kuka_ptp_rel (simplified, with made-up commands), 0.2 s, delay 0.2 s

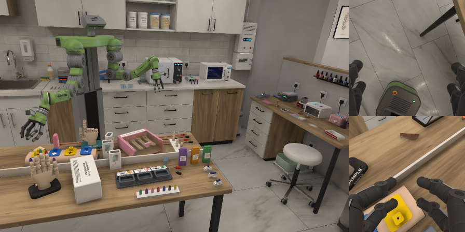R joints 51 23 49 32 2 -75 139, 457 -793 182, 17 -67 -72, -97 -23 -1, 29, tips 19 -22 147, 18 23 147, -18 23 147, -18 -23 147. L joints 12 -11 91 48 122 148 -133, 537 279 265, 27 3 -96, 45 -89 10, 126, tips 18 74 147, 18 -74 147, -18 -74 147, -18 74 147. Torso joints 736. Base. Camera 1793 -1289 836, -52 76 -38, 81 58 5

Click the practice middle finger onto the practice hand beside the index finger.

R: PTP_REL {A1 0.20, A2 -0.15, A3 0.13, A4 0.09, A5 0.23, A6 0.00, A7 -0.20}
R: GRIP(29.3)
L: PTP_REL {A1 -0.07, A2 -0.55, A3 0.49, A4 0.25, A5 -0.20, A6 0.20, A7 -0.11}
SET_base({forward 37.8, left 16.7, turn_left 5.32})
